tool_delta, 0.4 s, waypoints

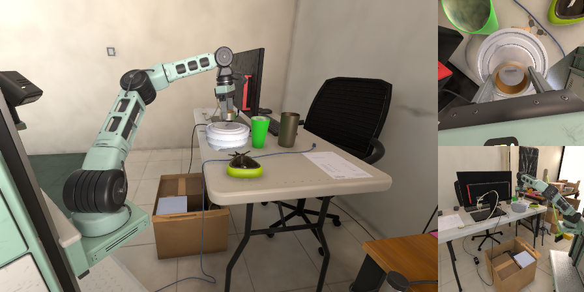R 43 194 828, 13 99 -5, -36 0 -93, 71. Camera 1082, 1 38 92, 100 -2 0

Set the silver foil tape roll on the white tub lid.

R498500511500500500490
